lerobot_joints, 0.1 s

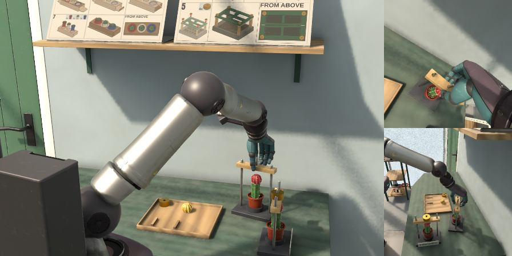R joints 42 47 39 74 -24 34 -9, 689 -153 174, -3 0 -100, 100 7 -3, 21, tips 15 28 124, 21 65 125, 4 64 125, -13 61 122, -28 62 109. Torso joints 718. Camera -613 -582 739, 85 43 -31, 45 -89 -1
{"j1.pos": 41.5, "j2.pos": 47.4, "j3.pos": 39.2, "j4.pos": 73.6, "j5.pos": -23.9, "j6.pos": 33.8, "j7.pos": -9.0, "grip.pos": 22, "thumb_x.pos": 15.0, "thumb_y.pos": 28.4, "thumb_z.pos": 123.9, "index_x.pos": 20.5, "index_y.pos": 65.2, "index_z.pos": 125.3, "middle_x.pos": 3.6, "middle_y.pos": 64.2, "middle_z.pos": 125.5, "ring_x.pos": -13.1, "ring_y.pos": 61.4, "ring_z.pos": 121.7, "little_x.pos": -27.7, "little_y.pos": 61.7, "little_z.pos": 109.2, "t1.pos": 718.0}

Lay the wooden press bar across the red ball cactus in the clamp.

{"j1.pos": 41.4, "j2.pos": 48.0, "j3.pos": 38.8, "j4.pos": 73.9, "j5.pos": -24.1, "j6.pos": 32.9, "j7.pos": -9.0, "grip.pos": 6, "thumb_x.pos": 13.8, "thumb_y.pos": 44.3, "thumb_z.pos": 119.0, "index_x.pos": 20.2, "index_y.pos": 56.6, "index_z.pos": 123.2, "middle_x.pos": 3.7, "middle_y.pos": 61.9, "middle_z.pos": 124.9, "ring_x.pos": -12.6, "ring_y.pos": 57.3, "ring_z.pos": 120.2, "little_x.pos": -27.5, "little_y.pos": 62.5, "little_z.pos": 109.3, "t1.pos": 718.0}
